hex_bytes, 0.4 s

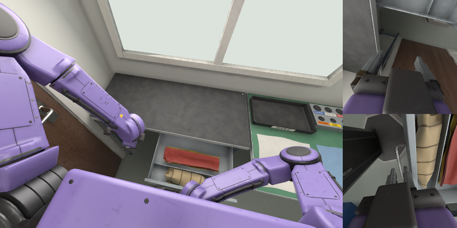R 71 719 11, 0 100 -1, 22 1 98, 22. L -170 617 243, -17 97 18, -22 14 -97, 90. Base. Head 12 58. Camera 1478, 0 85 53, 100 0 0

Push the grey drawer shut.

8107EC9196B17FB800C4D8008008008008008000B1800800800800800
